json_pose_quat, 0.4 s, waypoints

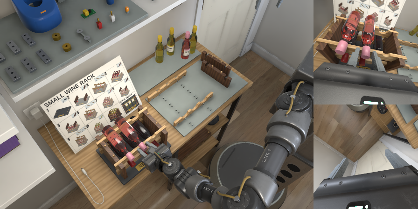R 431 -420 291, 0 0 -100, 68 74 0, 110. L 460 576 165, 85 -16 -50, -18 -98 0, 36. Base. Camera 135 903 1216, 34 -42 -84, -78 -62 0
{"right": {"position": [0.431, -0.420, 0.291], "rotation": [0.000, 0.364, 0.931, 0.000], "gripper": 0.110}, "left": {"position": [0.460, 0.576, 0.165], "rotation": [0.046, 0.862, -0.078, 0.499], "gripper": 0.036}, "base": [0.000, 0.000, 0.000]}

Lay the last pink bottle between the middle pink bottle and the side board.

{"left": {"position": [0.465, 0.562, 0.204], "rotation": [0.047, 0.864, -0.084, 0.495], "gripper": 0.048}}
